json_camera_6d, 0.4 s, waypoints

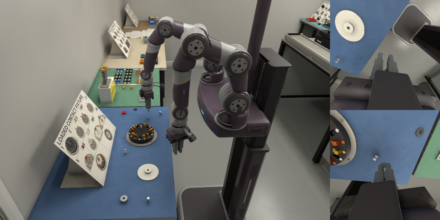R -104 -24 1443, 0 83 56, -34 -53 78, 7. L 56 183 1077, -1 83 56, 90 -24 37, 14. Base. Camera 877, 0 -83 -56
{"right": {"position": [-0.104, -0.024, 1.443], "rotation": [-0.941, 0.190, -0.281, -0.339, -0.532, 0.776], "gripper": 0.007}, "left": {"position": [0.056, 0.183, 1.077], "rotation": [-0.437, -0.509, 0.742, 0.899, -0.236, 0.368], "gripper": 0.014}, "base": [0.000, 0.000, 0.000]}

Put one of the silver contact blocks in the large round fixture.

{"right": {"position": [-0.146, 0.007, 1.344], "rotation": [-0.871, 0.282, -0.402, -0.491, -0.487, 0.722], "gripper": 0.000}, "left": {"position": [0.056, 0.183, 1.076], "rotation": [-0.442, -0.508, 0.739, 0.897, -0.243, 0.370], "gripper": 0.014}, "base": [0.000, 0.000, 0.000]}
